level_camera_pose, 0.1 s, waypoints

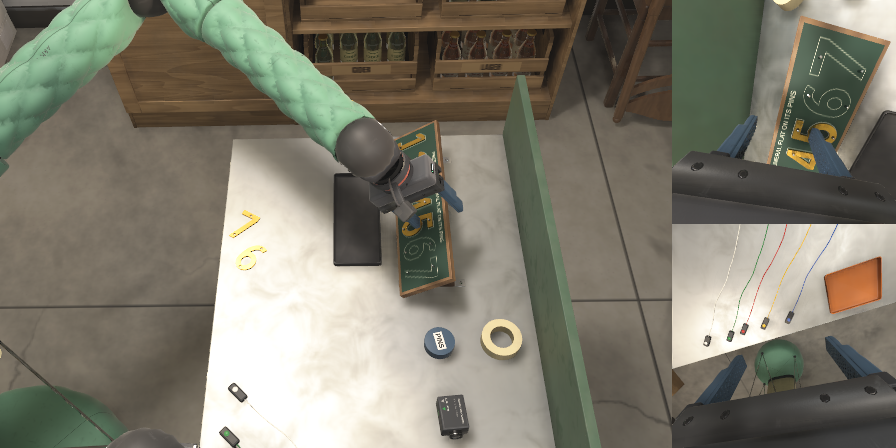R -204 892 175, 0 100 0, -8 0 -100, 110. L 137 986 684, 57 82 -1, -82 57 1, 72. Camera 1071, -3 83 56, 100 3 0
R449723294500600500492500400110 L534746421557582499418557501072

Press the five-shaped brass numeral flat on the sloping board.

L534747421558582500418558501072
